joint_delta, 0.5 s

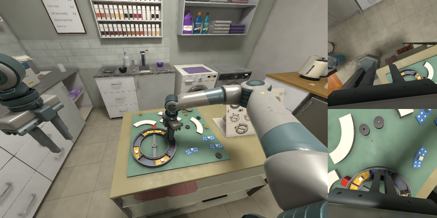R joints 92 38 -104 110 -93 77 150, 561 -175 872, 0 0 -100, -98 -21 0, 13. L joints 115 55 -96 124 -70 94 -41, 471 273 1090, 0 0 -100, 94 -34 0, 44. Torso joints 687. Base. Camera 140 -22 1427, 78 -21 -60, -26 -97 0

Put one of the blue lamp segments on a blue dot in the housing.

R517503511506520516493511 B500500500
